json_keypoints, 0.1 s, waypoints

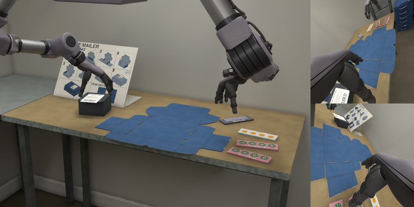R 339 -296 959, 0 0 -100, 70 71 0, 96, tips 15 -12 123, 26 105 124, 5 106 125, -16 106 122, -40 102 103. L 240 207 959, 0 0 -100, -71 71 0, 96, tips 15 12 123, 26 -105 124, 5 -106 125, -16 -106 122, -40 -102 103. Base. Camera -983 -657 1415, 85 42 -32, 44 -90 1
{"right": {"points": [339.1, -296.1, 1079.1, 298.4, -337.2, 959.0, 380.1, -254.9, 959.1], "thumb": [15.0, -12.1, 123.1], "index": [25.9, 105.5, 124.4], "middle": [5.0, 106.4, 125.3], "ring": [-16.1, 106.2, 121.7], "little": [-39.7, 102.0, 103.2]}, "left": {"points": [239.5, 206.4, 1079.2, 198.6, 247.8, 959.3, 280.6, 165.8, 959.1], "thumb": [15.0, 12.0, 123.1], "index": [25.9, -105.4, 124.4], "middle": [5.0, -106.2, 125.3], "ring": [-16.1, -106.3, 121.7], "little": [-39.7, -102.0, 103.2]}, "base": [0.0, 0.0, 0.000]}

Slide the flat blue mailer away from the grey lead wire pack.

{"right": {"points": [339.0, -296.1, 1050.2, 298.3, -337.1, 930.1, 380.0, -254.8, 930.3], "thumb": [15.0, -12.0, 123.1], "index": [25.9, 105.4, 124.4], "ring": [-16.1, 106.2, 121.8]}, "left": {"points": [240.2, 207.2, 1050.1, 198.6, 247.8, 930.2, 280.7, 165.8, 930.0]}, "base": [0.2, -0.2, 0.000]}
